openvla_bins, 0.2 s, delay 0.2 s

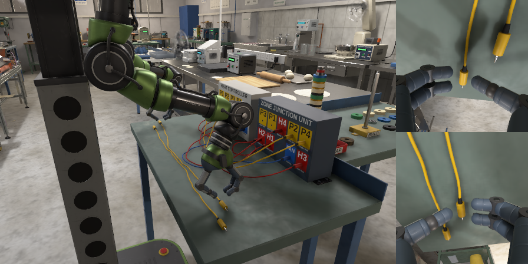R 66 181 761, 12 97 23, 92 -20 33, 24, tips 0 -21 129, 12 20 130, -12 20 130. L -188 -62 1370, 0 84 54, -93 19 -30, 24, tips 0 21 130, 12 -20 131, -12 -20 131. Base. Camera 1280, -1 -93 -37

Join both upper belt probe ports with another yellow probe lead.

128 130 126 128 126 127 48 128 128 128 128 128 128 128 128 128 127 129 131 128 130 129 49 128 128 128 128 128 128 128 128 128 128 128 128
